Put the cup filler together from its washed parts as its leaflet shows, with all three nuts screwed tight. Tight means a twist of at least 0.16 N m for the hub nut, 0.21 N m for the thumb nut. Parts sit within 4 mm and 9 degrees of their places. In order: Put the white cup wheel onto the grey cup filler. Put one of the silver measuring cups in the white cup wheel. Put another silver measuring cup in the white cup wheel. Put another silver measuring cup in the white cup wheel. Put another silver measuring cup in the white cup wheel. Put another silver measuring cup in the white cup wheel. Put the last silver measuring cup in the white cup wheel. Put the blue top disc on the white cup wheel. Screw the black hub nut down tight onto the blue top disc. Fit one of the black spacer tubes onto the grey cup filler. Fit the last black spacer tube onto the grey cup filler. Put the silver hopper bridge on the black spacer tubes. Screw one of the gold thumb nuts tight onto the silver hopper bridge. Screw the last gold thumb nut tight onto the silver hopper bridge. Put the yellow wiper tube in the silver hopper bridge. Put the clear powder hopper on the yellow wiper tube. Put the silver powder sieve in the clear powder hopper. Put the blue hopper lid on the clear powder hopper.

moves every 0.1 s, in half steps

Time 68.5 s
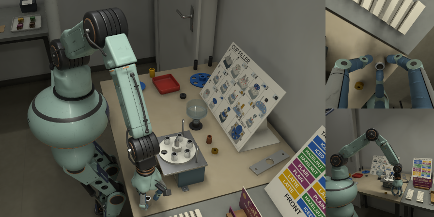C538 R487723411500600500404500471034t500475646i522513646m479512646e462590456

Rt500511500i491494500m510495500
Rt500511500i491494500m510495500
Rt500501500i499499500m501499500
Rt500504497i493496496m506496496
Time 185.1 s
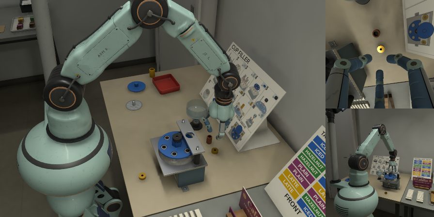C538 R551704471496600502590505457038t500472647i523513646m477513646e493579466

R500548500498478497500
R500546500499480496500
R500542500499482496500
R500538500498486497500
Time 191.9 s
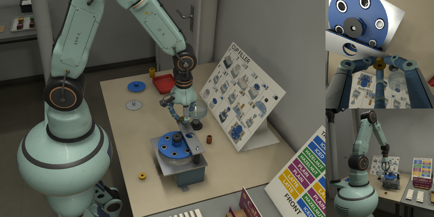C538 R518684470501600500492500600021t500482646i516509646m483510646e461555465

R499502498501610502500
R499502498501610502500
R499502498500610500500
R499502498500610500500t500513494m518487489
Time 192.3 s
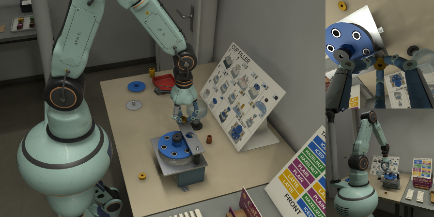C538 R518684470501600499567500574021t500482645i517509646m484511646e461556465

R499502498502612499500
R499502498502612499500i481490489
R499502498501610502500
R499502498501610502500
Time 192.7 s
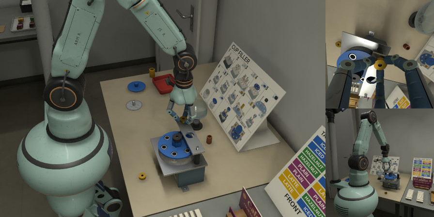C538 R518685470500600500600500501021t500482645i517509646m484510646e461556465

R499502498500612500500
R499500498500612500500i480491489m516487489
R499500498502610499500
R499502498502610499500
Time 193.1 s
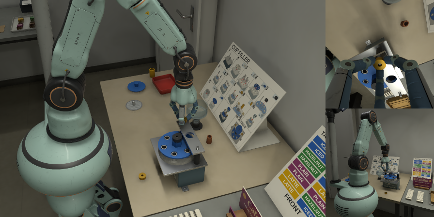C538 R519684470501600500569499427021t500481646i517509646m484509645e461556465

R496502498500612500500
R497500499501612502500
R497500499501612502500
R498502497500612500500
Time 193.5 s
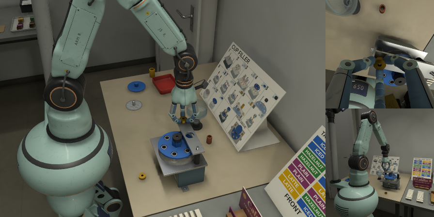C538 R519685470500600500493500400021t500481646i516509646m484509645e461556465

R497500499500612500500
R497500499500610500500
R497500499500610500500
R497500499500610500500
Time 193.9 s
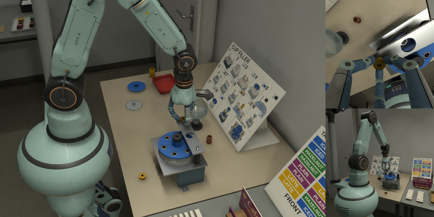C538 R519685470501600500423501436021t500481646i516508646m484509645e461556465

R497500499500604500500
R497500499500566500500
R497500499500522500500t500515493i482492490m517489490
hold
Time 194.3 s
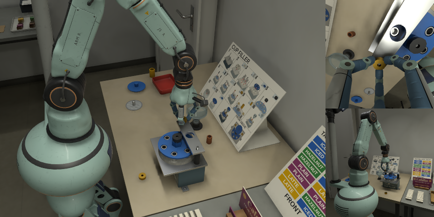C538 R518685470501600500404501471023t500480646i516508646m483509646e461556465

hold
Rt500508497i491496496m509494496
Rt500499500i500499500m501500500
Rt500498500i502501500m498501500
R500502500t500496500i503502500m497502500
Ri503503500m497502500
R500500500
Rt500498500i503502500m498502500
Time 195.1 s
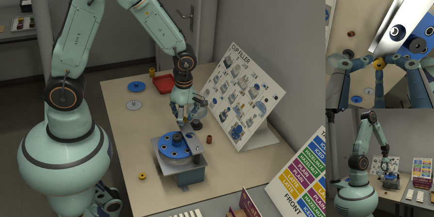C538 R518685470501600500404501471031t500476646i520511646m479511646e461556465

Ri503502500
Rm498502500
Rt500499500
Rm499501501
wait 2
R503500501t500499500i501501500m499501500
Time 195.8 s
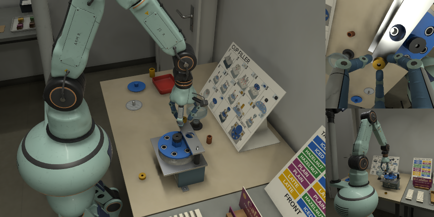C538 R518685470501600500404501471036t500474647i523512646m477513647e461556465

R506498501501492502500
R503498501501454502500
R500500500500412500500
R500500500500394500500
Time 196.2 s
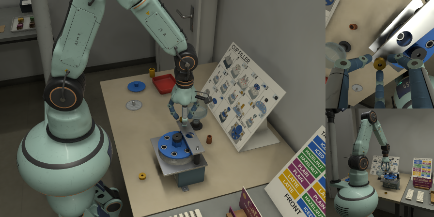C538 R519684470500600500414500449038t500473647i523513646m476514647e462556465

R500500500500392500500
R500500500500390500500
R500500500500388500500
R500500500500388500500
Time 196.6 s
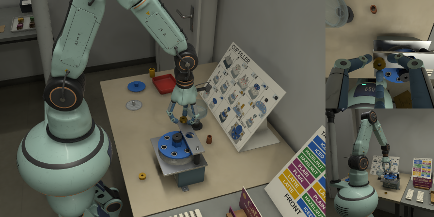C538 R519684470500600500490500401038t500473647i524513646m476514647e462556465

R500500500500388500500
R500500500500390500500
R500500500500390500500
R500500500500388500500
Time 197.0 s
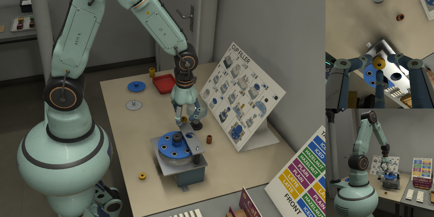C538 R519684470500600500567500426038t500473647i524513646m476514647e462556465

R500500500500390500500
R500500500500390500500
R500500500500388500500
R500500500500388500500
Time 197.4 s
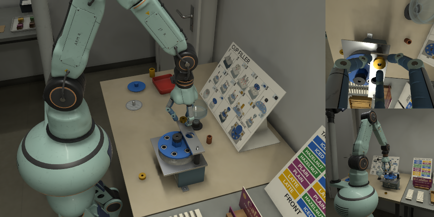C538 R519684470500600500600500500038t500473647i524513646m476514647e462556465

R500500500500390500500
R500500500500390500500
R500500500500390500500
R500500500500390500500
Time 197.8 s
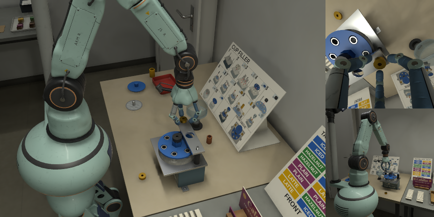C538 R519684470500600500567500574038t500473647i524513646m476514647e462556465

R500500500499388498500
R500500500499390498500
R500500500498388501500
R500500500498390501500
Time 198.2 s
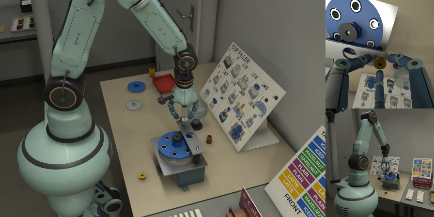C538 R519684470500600500489500599038t500473647i524513646m476514647e462556465

R500502500500390500500
R500500500500390500500
R500500500500390500500t500506500i496498500m505497500
R500500500500388500500t500512500i490495500m510494500
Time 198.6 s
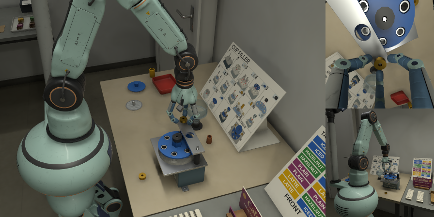C538 R519684470500600500419500558037t500474647i523513646m477513647e462556465

R500500500500398500500m510494500
R500500500500436500500t500502499i497498499m504498498
R500500500500476500500t500506496i492494495m510495494
Rt500512492i485490490m518491489
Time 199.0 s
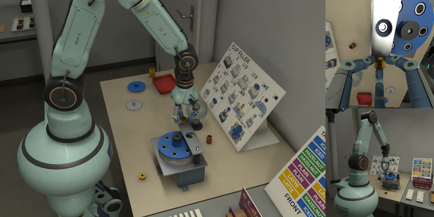C538 R519684470500600500401500512024t500481646i517511646m482509646e462556465

Rt500515492i483488489m520490488
R500498500500510500500t500514493m519491489
R500498500500548500500t500513494
R500498500500588500500m518491490
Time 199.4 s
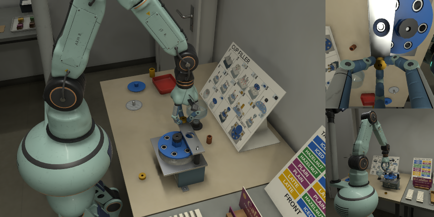C538 R519685470500600500404500527022t500482645i517509645m484510645e462556465

R500498500500608500500i483490490m517490490
R500498500500610500500
R500498500500612500500
R500498500500610500500
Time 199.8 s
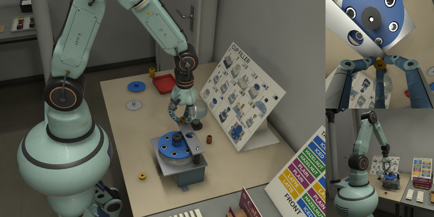C538 R519685470500600500454500589022t500482645i517509645m484510645e462556465

R500498500500612500500
R500498500500612500500
R500498500500610500500i482492490m516489490
R500498500500612500500
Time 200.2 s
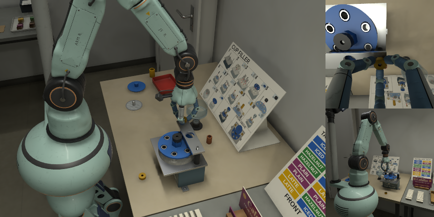C538 R519685470500600500535500594022t500482645i517509645m484509645e462556465

R500498500500612500500
R503498501500610500500
R503498501500612500500
R502496499502612499500
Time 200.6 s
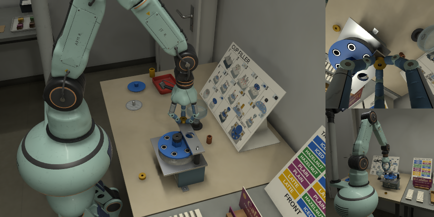C538 R519685470500600500593500537022t500481646i517509645m484508645e462556465

R502496499502612499500
R502498499500612500500
R503498501500612500500
R503496501500610500500
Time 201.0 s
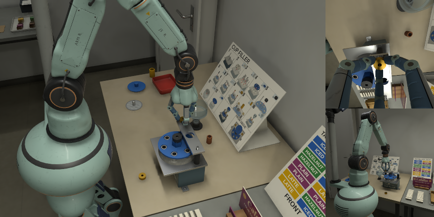C538 R519685470500600500589500455022t500481646i516509645m483508645e462556465

R502496499500612500500
R502498499499612498500
R502496499499610498500
R502496499500612500500t500515493i484490491m517491491
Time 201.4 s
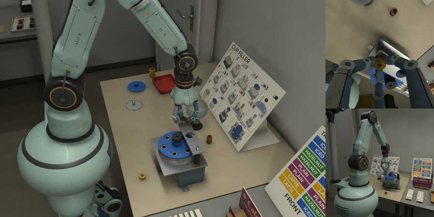C538 R519685470500600500527500404022t500481646i516509645m483508645e462556465

R502496499500612500500
R502496499500612500500
R502496499500612500500
R502496499499612498500t500511495i487493493m513493493
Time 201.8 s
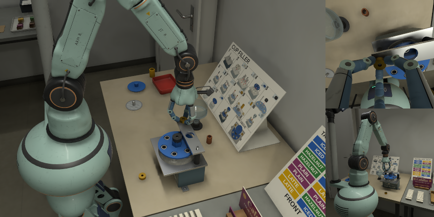C538 R519685470500600500446500416022t500482646i516509645m483509646e462556465

R502496499499612498500t500504498i496497498m505497498
R502496499500602500500t500499500i501500500m499500500
R502498499500566500500t500496500i503501500m497501500
Rt500495500i503502500m497501500
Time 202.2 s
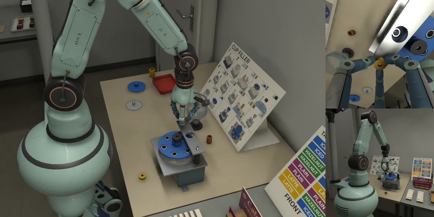C538 R519684470500600500405500470026t500480646i518510646m481511647e462556465

Rm498500499
R498500501500500500500t500498500i501501500
hold
Rt500499500i501501500m499501500
Rt500498501i502501501m499502501
